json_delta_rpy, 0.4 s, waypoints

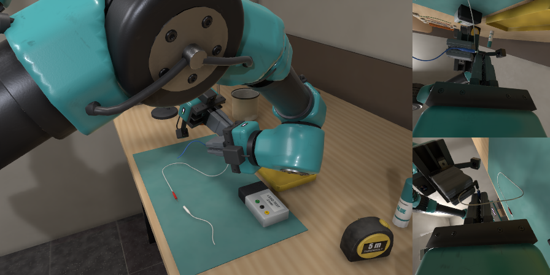R 650 -9 91, -33 91 -26, 6 -25 -97, 4. L 685 9 114, 23 -88 -42, 97 26 -1, 4. Camera 347 -495 435, 43 75 -49, 85 -52 -5

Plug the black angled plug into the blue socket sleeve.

{"right": {"position": {"x": 1.3, "y": 0.4, "z": 0.2}, "rotation": {"roll": 0.0, "pitch": -0.1, "yaw": -0.3}, "grip": 0.00}, "left": {"position": {"x": -8.5, "y": -2.2, "z": 0.2}, "rotation": {"roll": -0.2, "pitch": 0.4, "yaw": -0.2}, "grip": 0.00}}
